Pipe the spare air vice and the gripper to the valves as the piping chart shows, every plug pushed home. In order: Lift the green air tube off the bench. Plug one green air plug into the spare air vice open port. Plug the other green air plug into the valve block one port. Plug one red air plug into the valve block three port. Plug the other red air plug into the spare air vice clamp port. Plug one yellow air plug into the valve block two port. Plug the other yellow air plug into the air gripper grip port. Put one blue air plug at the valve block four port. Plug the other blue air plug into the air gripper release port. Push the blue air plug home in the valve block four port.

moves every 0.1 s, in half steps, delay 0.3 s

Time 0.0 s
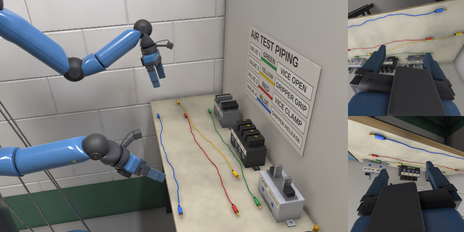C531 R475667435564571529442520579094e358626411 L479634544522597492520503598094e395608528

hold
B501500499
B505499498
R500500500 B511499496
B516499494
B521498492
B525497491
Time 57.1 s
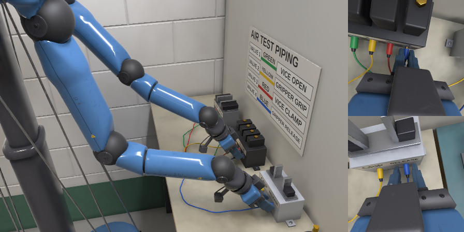C531 R564686413566575510515500401030e448627418 L554686476554584509517501401012e456603499

hold
hold
L497498499
L491498500499504498500
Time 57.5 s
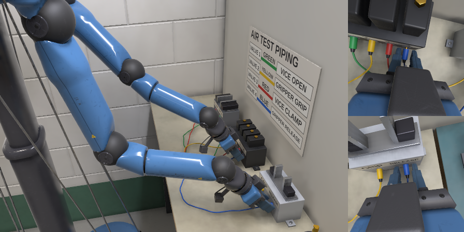C531 R564686413566575510515500401030e448627418 L554687476554584510517501401024e456603499

L488498500
hold
L500498500
L500500500500502500476
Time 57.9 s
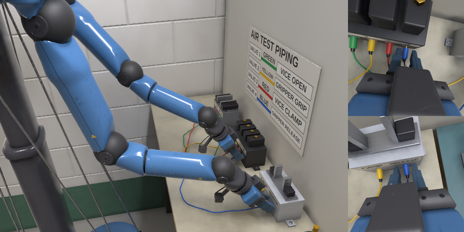C531 R564686413566575510515500401030e448627418 L553687476554584508515500401024e455605500

hold
hold
L500498500
hold
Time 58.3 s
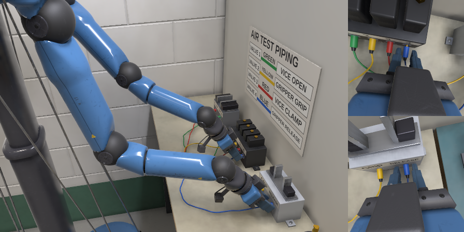C531 R564686413566575510515500401030e448627418 L553686476554584508514500401024e453606500

hold
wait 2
L510500501499500503500
L518502504500500504500
L525500504499502503500
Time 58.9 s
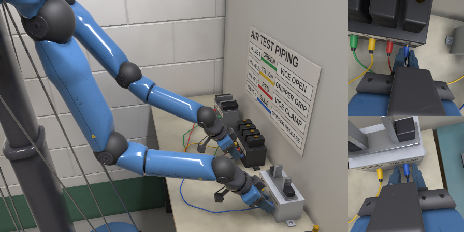C531 R564686413566575510515500401030e448627418 L553686476554584508514500401012e453606500

L532500505
L535500506
hold
L527498503
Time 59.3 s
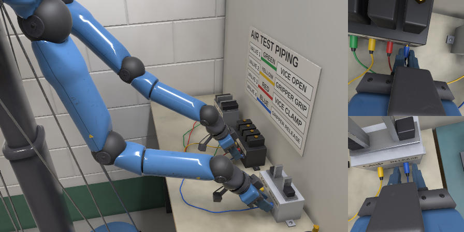C531 R563685413566574510515500401030e448627418 L553687476550586507514500401013e458601499

L517496502
L510496501
L504498500
L504498500
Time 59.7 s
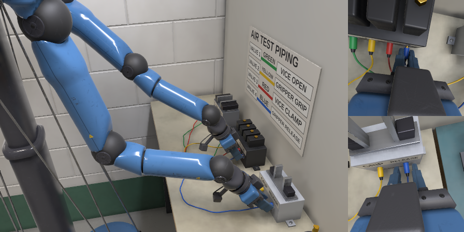C531 R563685413566574510515500401030e448627418 L553687476549587507514501401013e461598498

L504498500
hold
L504498500501500497500
hold
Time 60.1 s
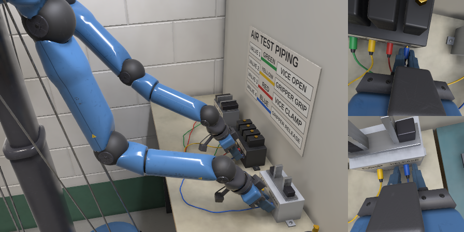C531 R564686413566575510515500401030e448627418 L553687476551586507514500401012e456604500

hold
L502498499499502498518
hold
hold
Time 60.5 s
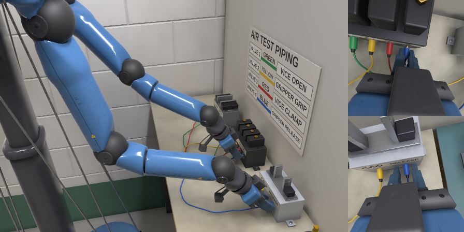C531 R564686413566575510515500401030e448627418 L553687476551585507514500401012e456603500

hold
L500500500502500499500
hold
R498496501 L498496501
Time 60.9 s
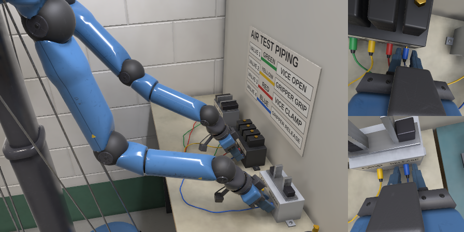C531 R564686413566575510515500401030e448627418 L554687476552585507513500401025e456604500

R490484503 L490484503
R481472511 L481470508499500498510
R477470533 L467464523500500496500
R478472555 L455462538502500495500
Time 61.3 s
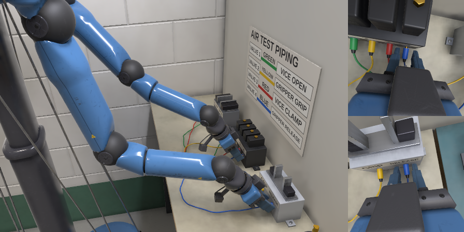C531 R564685413566575510515500401030e448627418 L554686476552585507513501401030e456604500

R478476572499500498500 L446464552502500495522
R481482590 L437466569500500491500
R481492604501500497500 L430470581501498490521
R482496608 L431474586503498489500
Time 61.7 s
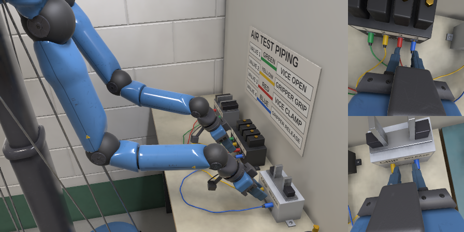C531 R560680420566575510515500401030e442628419 L547679480554584507513500401030e442615506

R483498610 L431476586502500487512
R484498609502500499500 L429478587503500489500
R482498605501500497500 L430478584501500490512
R484498600 L432478580501500490500
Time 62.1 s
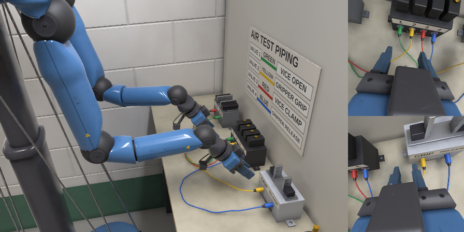C531 R555677442567574510515500401030e437629422 L532672497560580508513500401065e421626517

R487498589502500499500 L442480573501498490504
R491498567 L458486553502498492500
R493500538 L474492532
R497500515 L490496515
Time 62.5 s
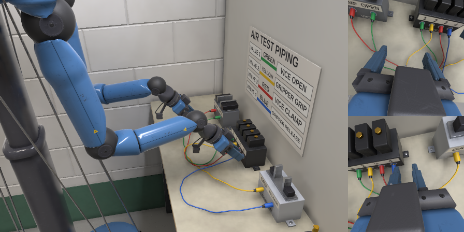C531 R551677468568572510514500401030e439628426 L515666517567574509513500401094e399629524

hold
R502500499
hold
R503502501
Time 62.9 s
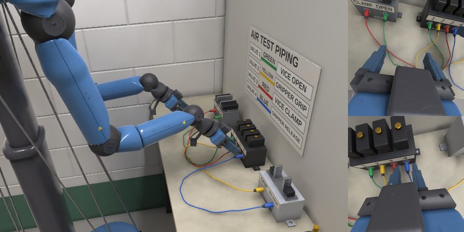C531 R550677476568572510514500401030e441628429 L510664523569572509513500401094e390629525

R507510501499500498500
R512520500
R513530500
R513532500
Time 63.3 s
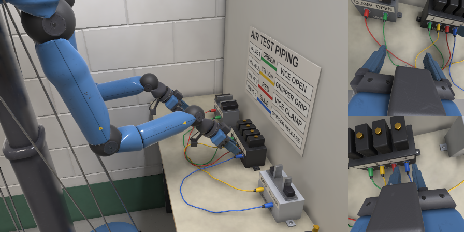C531 R551677476568572510515500401030e442628429 L510665523569572510514500401094e390629525

R510528501502498499500
R504520503
L497500499499500498500
hold
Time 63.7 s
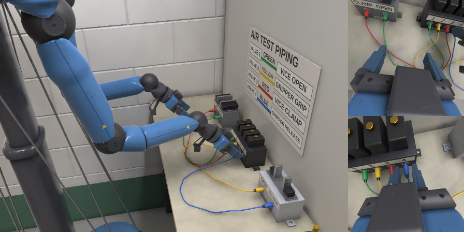C531 R554684476569572510515500401030e445627431 L510665523569572510514500401094e390629525

R500498500500500500470 L498498501
hold
hold
hold
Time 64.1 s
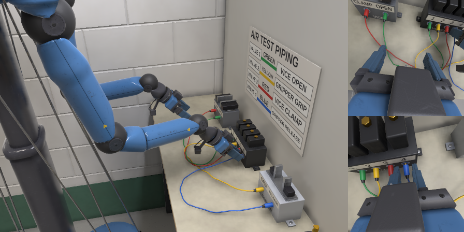C531 R554686476569572511515500401030e445627431 L510665523569572509514500401094e390629525

hold
L500500500
hold
hold
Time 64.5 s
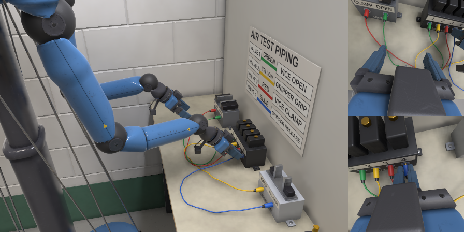C531 R554686476569572511515500401013e445627431 L510664523569572509514500401094e390629525

R507500501499500503500
R513498502498500505500
R517498502
R524500503
R526500502
R524498503501502497500
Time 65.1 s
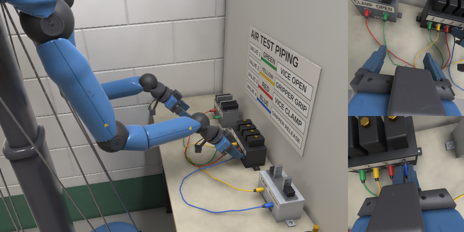C531 R554685476566574510515500401012e447626432 L509664523569572509514500401094e390629525

R514498501
R507498501
R500498500
R495498498
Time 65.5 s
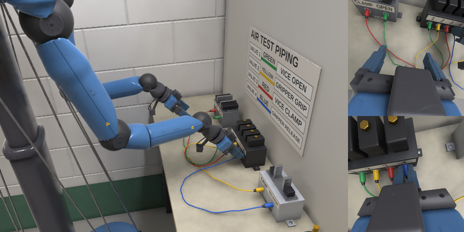C531 R555686476565575510515500401012e449626433 L509664523569572509514500401094e390629525

R495498498
hold
R495498498
hold
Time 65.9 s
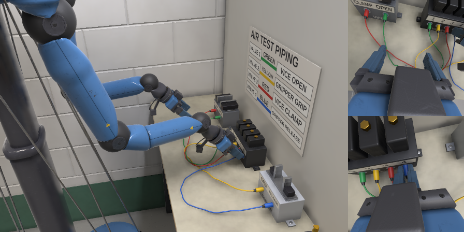C531 R555686476567574510515500401012e447626432 L510665523569572509514500401094e390629525

hold
R497498499500500500500
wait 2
R497498499
R500498500
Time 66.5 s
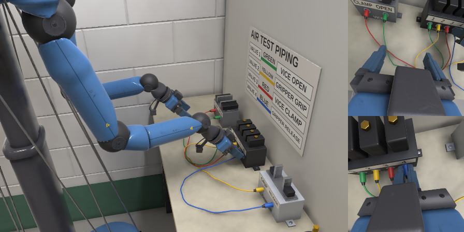C531 R555686476567573510515500401012e447626432 L510665523569572509514500401094e390629525

hold
hold
hold
R500498500500500500518
hold
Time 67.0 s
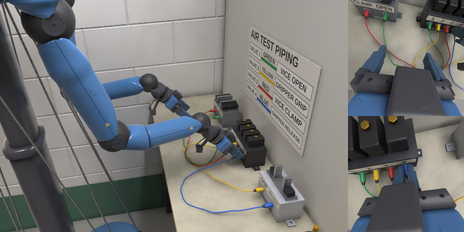C531 R555685476567574510515500401012e447626432 L510665523569572509514500401094e390629525

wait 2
R497500499500500500504
R492492498
R483478493500500500514
R468464483
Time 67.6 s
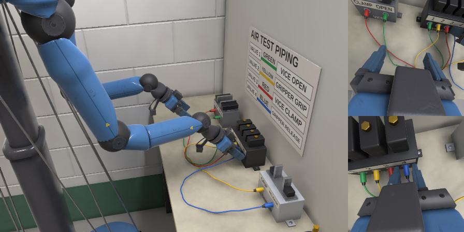C531 R555685476567574510515500401030e447626432 L510665523569572509514500401094e390629525

R453450469500500500521
R438446454
R433450443500500500526
R432456439
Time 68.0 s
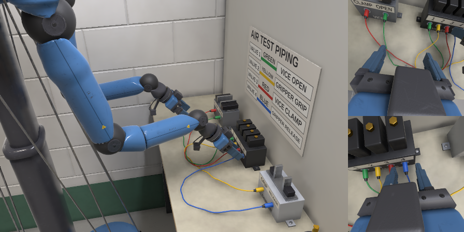C531 R551681474567574510515500401046e443627429 L510665523569572509514500401094e390629525

R435462440500500500514
R448472451
R463482466
R481490481
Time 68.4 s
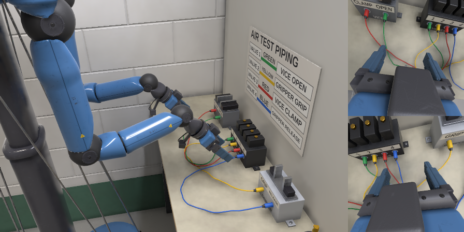C531 R539671464567574510515500401086e426629420 L510665523569572509514500401094e390629525

R493496492
R499500498
hold
hold
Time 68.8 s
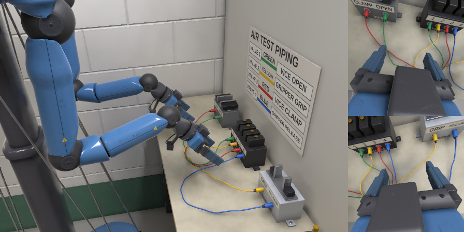C531 R528665455567574511515501401094e416629416 L510664523569572509514500401094e390629525

hold
hold
R497500499
hold
hold
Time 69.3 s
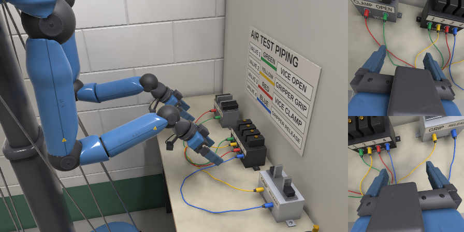C531 R528665454567574510515500401094e416629416 L510665523569572509514500401094e390629525

R500498500
hold
hold
hold
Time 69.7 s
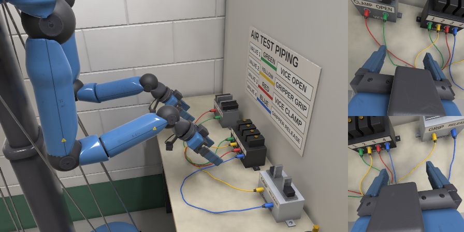C531 R528665454567574510515500401094e416628416 L510665523569572509514500401094e390629525

hold
hold
hold
hold
